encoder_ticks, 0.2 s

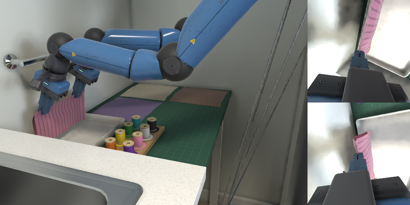R joints -27 43 52 -15 -71 124, 710 47 144, 47 -4 -88, -88 8 -47, 2. L joints 1 32 71 3 -75 -96, 726 212 145, 46 -4 -89, -88 8 -46, 2. Torso joints 711. Base. Camera 180 846 437, 26 -90 -35, -96 -27 -3
1737,2532,2641,1875,1238,3462,2,2054,2414,2854,2077,1190,959,2,711,0,0,2048

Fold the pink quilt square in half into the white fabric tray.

1737,2532,2642,1873,1237,3462,0,2054,2414,2855,2076,1191,959,0,711,0,0,2048
